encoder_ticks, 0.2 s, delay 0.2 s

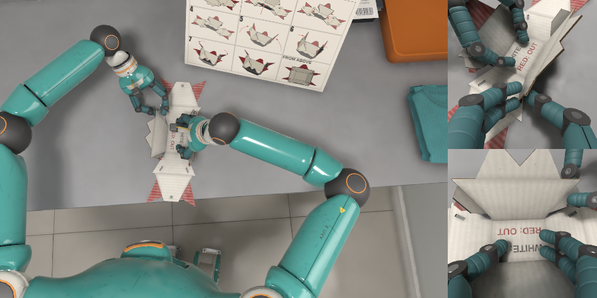R joints 80 54 -60 112 81 -60 70, 465 -9 841, 8 53 -84, 100 0 9, 40, tips 0 -27 145, 12 30 146, -12 30 145. L joints 99 41 -75 57 126 -88 -31, 534 56 860, -44 -45 -78, -48 85 -22, 3, tips 0 11 144, 12 -8 145, -12 -10 146. Torso joints 418. Base. Camera 242 -149 1772, 21 2 -98, 8 -100 0
2964,2659,1364,3320,2966,1361,2844,40,0,-27,145,12,30,146,-12,30,145,3175,2510,1189,2697,3486,1048,1700,3,0,11,144,12,-8,145,-12,-10,146,418,0,0,2048

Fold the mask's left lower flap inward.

2958,2654,1356,3313,2963,1361,2840,43,0,-30,146,12,30,146,-12,30,146,3177,2509,1190,2691,3487,1044,1698,13,0,16,145,12,-14,146,-12,-15,147,417,0,0,2048
